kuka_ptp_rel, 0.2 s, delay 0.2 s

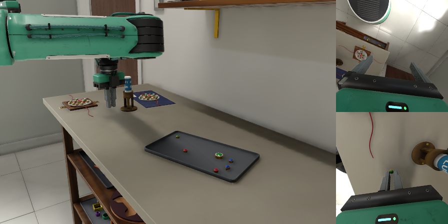R joints 89 27 -99 98 -92 81 -14, 573 -75 852, -1 -1 -100, 100 -7 -1, 11. L joints 152 72 -129 120 115 -100 43, 427 391 1111, 0 0 -100, 0 100 0, 110. Torso joints 574. Base. Camera -57 -948 1174, 70 64 -32, 67 -74 0

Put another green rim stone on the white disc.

R: PTP_REL {A1 -0.44, A2 -6.74, A3 0.55, A4 -5.77, A5 0.47, A6 0.74, A7 -3.08}
R: GRIP(9.1)
